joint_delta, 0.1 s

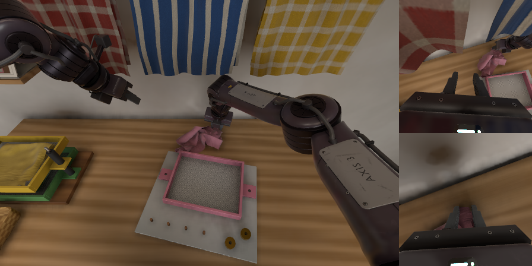R joints 88 0 -117 37 -56 5 -31, 713 -81 17, 35 -2 -94, -25 -97 -7, 28. L joints 115 60 -97 108 -68 1 -63, 574 211 276, 52 -24 -82, -42 -91 0, 35. Torso joints 684. Base. Head 0 47. Camera 135 2 595, 68 0 -73, 0 -100 0

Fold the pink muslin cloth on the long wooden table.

R497502501499505501499497 L500499500498500500500500 B500500500
